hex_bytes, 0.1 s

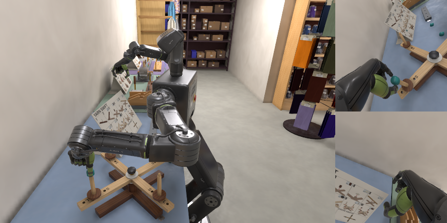R -308 396 1404, -1 100 -1, -96 -1 26, 39, tips 15 10 115, 15 84 115, 6 43 74, -10 41 66, -21 39 60. L -282 529 629, 0 100 0, 49 0 -87, 16, tips 15 -25 124, 15 -69 125, 6 -44 71, -10 -41 63, -22 -39 57. Base. Camera 772, 1 42 91, 100 -1 0

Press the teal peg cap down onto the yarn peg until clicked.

80080080080080080097D8008008008008008008008008008008008008008008007F58057E6800800800D45800800800800800800800800800800800800800800800800800800
